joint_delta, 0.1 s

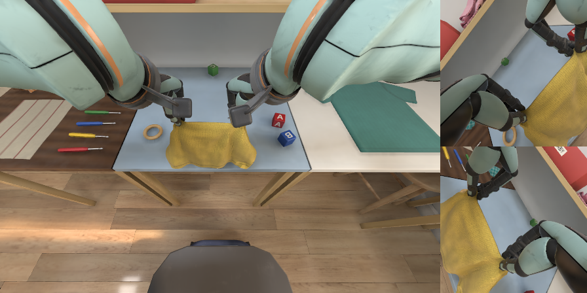R joints 116 59 -64 130 110 -100 106, 443 -35 223, 0 0 -100, 91 42 0, 0, tips 13 29 105, 18 42 105, 5 39 106. L joints 121 67 -70 135 114 -105 123, 443 86 223, 0 0 -100, -99 13 0, 0, tips 13 -31 104, 18 -42 105, 4 -39 105. Torso joints 122. Base. Head 0 40. Camera 230 0 448, 54 0 -84, 0 -100 0

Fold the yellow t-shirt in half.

R508501501502511497504500t502526490i498485492m500492495 L509503501502512498502500t502478490i498515493m500506497 E500500
